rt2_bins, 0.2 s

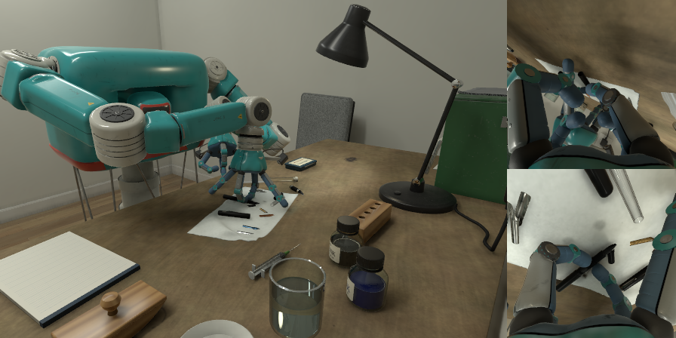R 449 23 3, 5 -17 -98, 27 -95 18, 7, tips 0 -10 111, 96 0 109, 0 10 111, -96 0 108. L 349 50 37, 54 -46 -70, -55 44 -71, 6, tips 0 0 123, 20 0 91, 0 -19 91, -19 0 91. Camera 930 -500 315, -63 72 -31, 75 66 -1

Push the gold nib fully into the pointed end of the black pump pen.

0 128 128 128 128 128 128 249 128 129 128 128 128 127 128 128 127 129 128 128 128 128 128 128 128 128 243 128 128 128 128 128 128 128 128 128 128 128 128
